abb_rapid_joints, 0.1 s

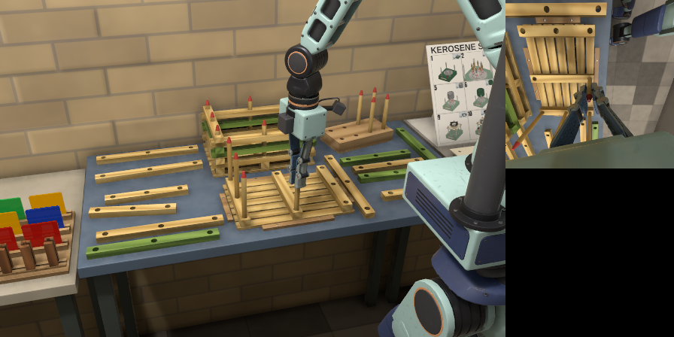R joints -58 30 -10 122 11 27 115, 296 312 118, 2 2 -100, -96 -27 -2, 10. Torso joints 399. Base. Camera -641 627 726, 84 -19 -51, -22 -97 -1
MoveAbsJ [-58.1,29.9,-9.8,122.4,10.8,26.9,114.6], vmax, fine, tool0;
g_MoveTo 10.5;
Set_torso [398.7];
Set_base [0.0,0.0,0.0];

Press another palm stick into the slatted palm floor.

MoveAbsJ [-58.6,29.9,-10.2,122.7,10.5,26.2,115.0], vmax, fine, tool0;
g_MoveTo 33.7;
